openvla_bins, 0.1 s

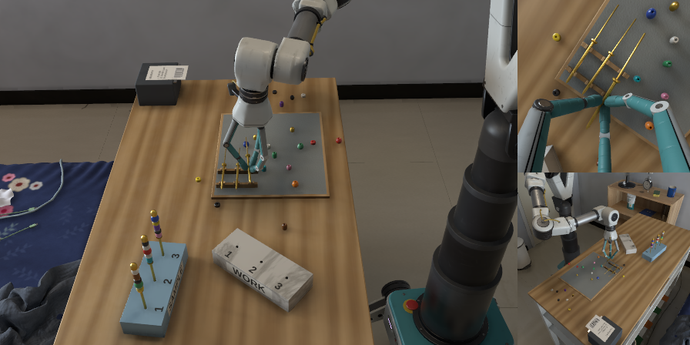R -21 -15 1309, -5 71 71, 100 -2 9, 2, tips 0 -8 200, 5 5 199, -5 5 199. Base. Camera 1729, -4 -75 -66

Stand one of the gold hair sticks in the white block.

127 130 123 133 115 127 0 128 128 128 128 128 128 128 128 128 128 128 128
